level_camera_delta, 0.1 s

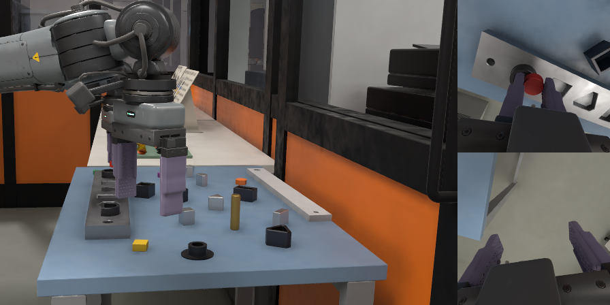R -99 181 704, 0 100 0, 67 0 -74, 94. L -272 261 1366, 0 100 0, 44 0 -90, 27. Base. Camera 333, 1 17 99, 100 -3 0

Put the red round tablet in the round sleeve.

R500500500500500500500 L486500508500500500490 B500500500
